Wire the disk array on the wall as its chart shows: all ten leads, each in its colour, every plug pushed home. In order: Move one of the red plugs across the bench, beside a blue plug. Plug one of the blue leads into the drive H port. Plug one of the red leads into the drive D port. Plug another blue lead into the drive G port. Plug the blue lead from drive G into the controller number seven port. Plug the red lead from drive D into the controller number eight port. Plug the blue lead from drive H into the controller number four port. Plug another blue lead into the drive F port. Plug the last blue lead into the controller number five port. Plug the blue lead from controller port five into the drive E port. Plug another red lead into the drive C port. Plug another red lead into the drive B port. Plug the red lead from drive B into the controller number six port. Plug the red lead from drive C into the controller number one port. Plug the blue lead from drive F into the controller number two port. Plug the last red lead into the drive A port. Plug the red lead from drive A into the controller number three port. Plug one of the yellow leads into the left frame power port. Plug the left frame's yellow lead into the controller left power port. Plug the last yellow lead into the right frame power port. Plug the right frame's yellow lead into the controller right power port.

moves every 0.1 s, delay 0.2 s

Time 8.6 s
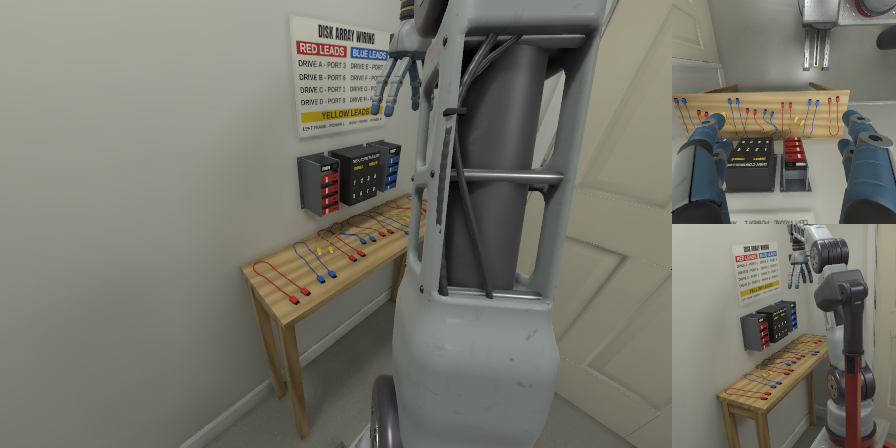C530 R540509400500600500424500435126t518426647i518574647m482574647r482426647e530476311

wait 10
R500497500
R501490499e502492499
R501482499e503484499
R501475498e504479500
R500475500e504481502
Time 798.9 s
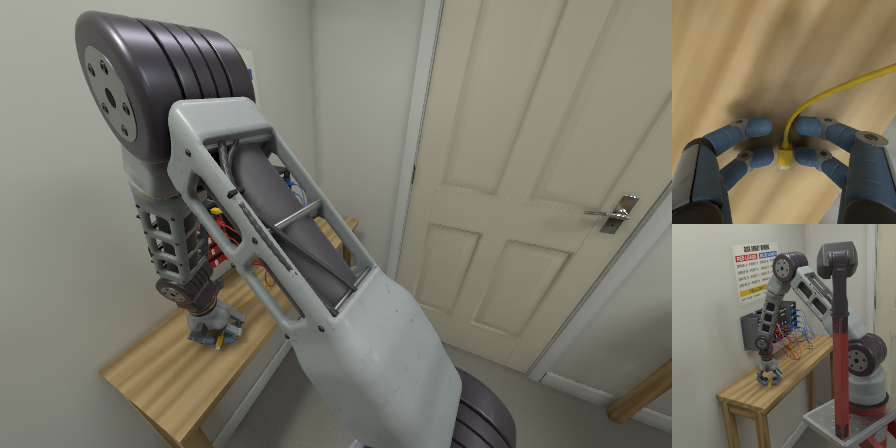C530 R426644353499599517600500506019t519483631i518518630m482517630r482483631e465499315

Rt500503500i500495500m500495500r500505500
Rt500503500i500495500m500501500r500500499
Rt500503500i500495500
Rt500504500i500495500m500501499r500500499
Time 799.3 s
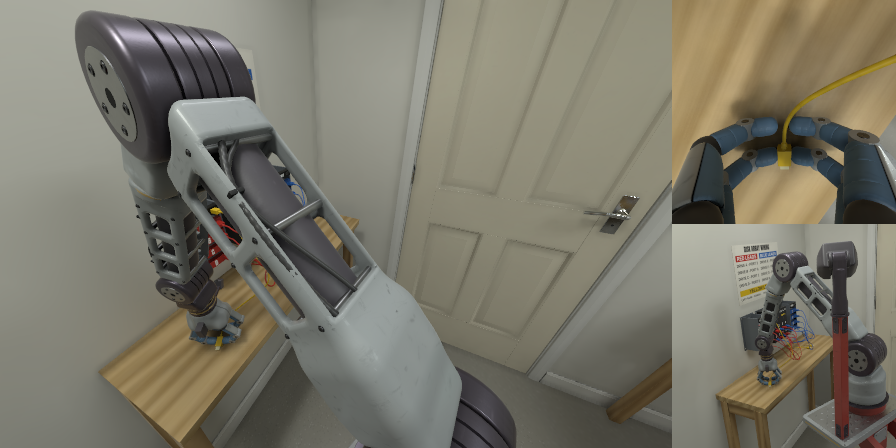C530 R426644353499599517600500506008t519488631i518512630m482514631r482486632e465499315

Rt500504500i500495500
Rt500504500i500495500
Rt500505500i500494500
Rt500503497i500494496m500494498r500506498
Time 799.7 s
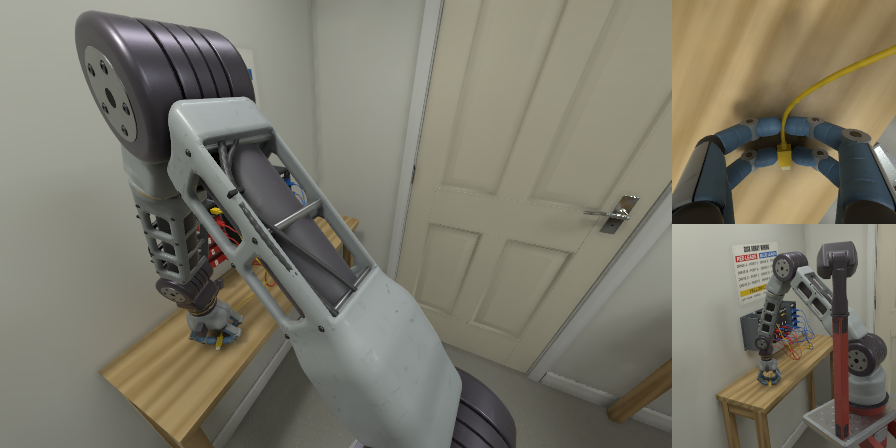C530 R426644353499599517600500506001t519491632i518508631m482515631r482485631e465499315

Rt500511491i500483488m500483491r500517491
Rt500517485i500474478m500475483r500525483
Rt500519486i500473478m500474481r500526481
Rt500518487
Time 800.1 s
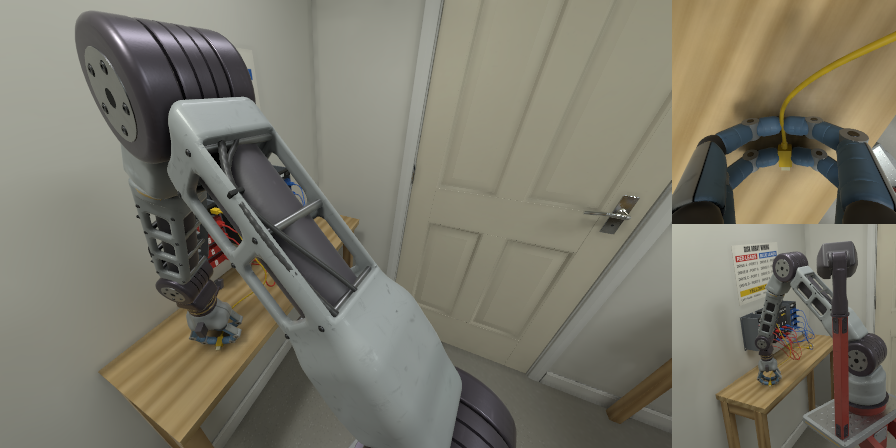C530 R426644353499598517600500506000t519492631i518506630m482514630r482488630e465499315

R500498500i500475480
R500494500
R500489499
R501484499
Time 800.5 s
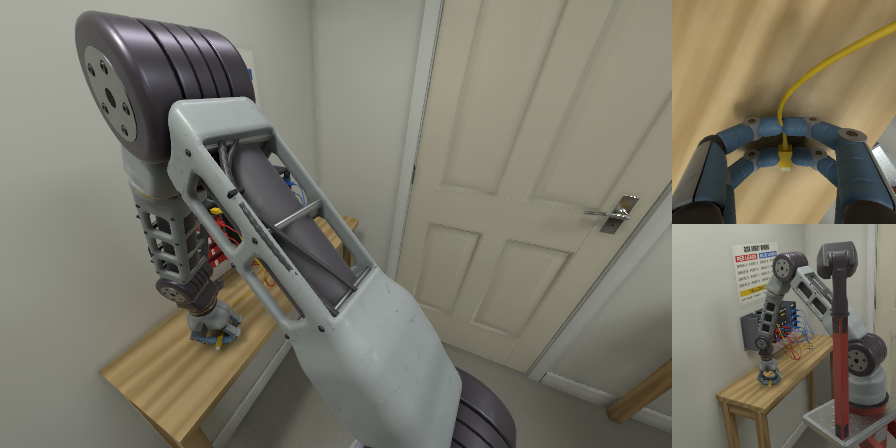C530 R426643353499599517600500506000t519493630i518506629m482514630r482488630e465499315

R501483499
R500486499
R499491499
hold
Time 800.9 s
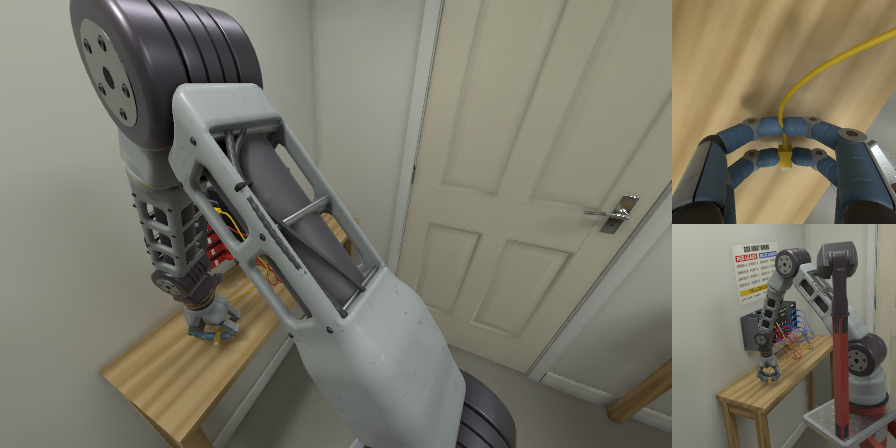C530 R426637353499598517600500506000t519493630i518506629m482514630r482488630e469495313

hold
hold
hold
hold
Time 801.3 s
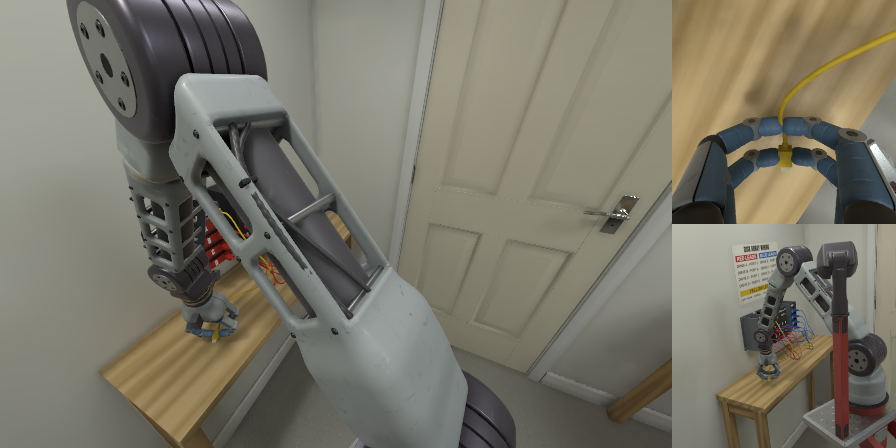C530 R426635352499599517600500506000t519493630i518505629m482514630r482488630e469494312

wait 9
R502495501500497500500
R504489501499492500500
R506479501498483500500
R508470501498475499500
R512461500498467498500
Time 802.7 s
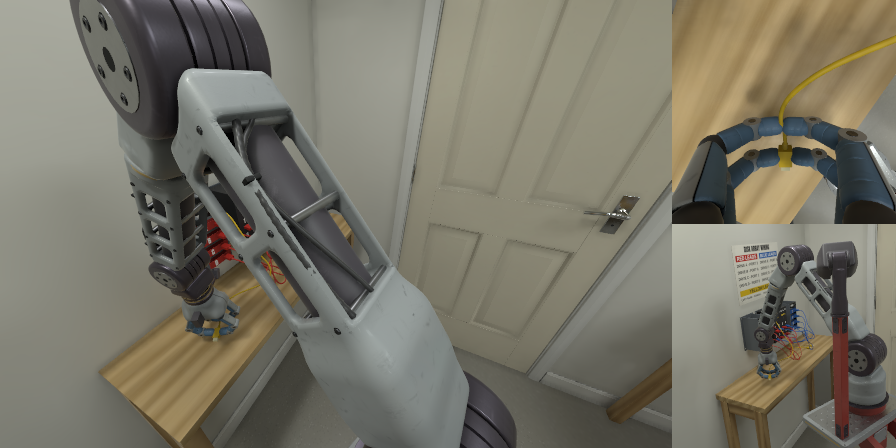C530 R427632352497599516599500513000t519493630i518505629m482514630r482488630e473491311

R514455498497462498500
R514451496497459498500
R514450495497458498500
R515451494497457497500
